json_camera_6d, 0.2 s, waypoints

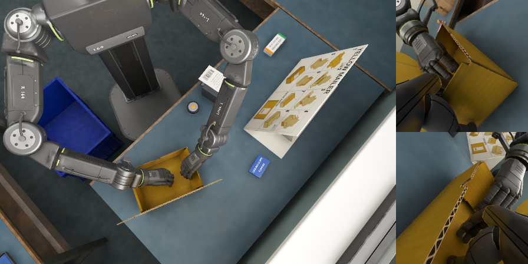R -135 184 1015, 11 47 88, 95 -32 5, 29, tips 12 19 104, 18 61 106, 3 60 105, -10 60 102, -23 61 92. L -19 141 1011, 11 53 84, 90 -41 14, 35, tips 13 -20 104, 17 -68 105, 3 -67 106, -10 -65 102, -24 -64 92. Base. Camera 1045, 1 -26 -96
{"right": {"position": [-0.135, 0.184, 1.015], "rotation": [-0.304, -0.823, 0.479, 0.946, -0.319, 0.054], "gripper": 0.029, "thumb": [0.012, 0.019, 0.104], "index": [0.018, 0.061, 0.106], "middle": [0.003, 0.060, 0.105], "ring": [-0.010, 0.060, 0.102], "little": [-0.023, 0.061, 0.092]}, "left": {"position": [-0.019, 0.141, 1.011], "rotation": [-0.422, -0.738, 0.527, 0.899, -0.413, 0.142], "gripper": 0.035, "thumb": [0.013, -0.020, 0.104], "index": [0.017, -0.068, 0.105], "middle": [0.003, -0.067, 0.106], "ring": [-0.010, -0.065, 0.102], "little": [-0.024, -0.064, 0.092]}, "base": [0.000, 0.000, 0.000]}

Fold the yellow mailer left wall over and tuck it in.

{"right": {"position": [-0.138, 0.187, 1.022], "rotation": [-0.309, -0.822, 0.478, 0.946, -0.316, 0.067], "gripper": 0.027, "thumb": [0.013, 0.019, 0.104], "index": [0.019, 0.056, 0.105], "middle": [0.003, 0.060, 0.106], "ring": [-0.010, 0.060, 0.102], "little": [-0.023, 0.062, 0.092]}, "left": {"position": [-0.016, 0.140, 1.011], "rotation": [-0.423, -0.738, 0.526, 0.899, -0.415, 0.142], "gripper": 0.018, "thumb": [0.013, -0.022, 0.104], "index": [0.017, -0.062, 0.105], "middle": [0.003, -0.062, 0.105], "ring": [-0.010, -0.065, 0.102], "little": [-0.023, -0.062, 0.092]}, "base": [0.000, 0.000, 0.000]}
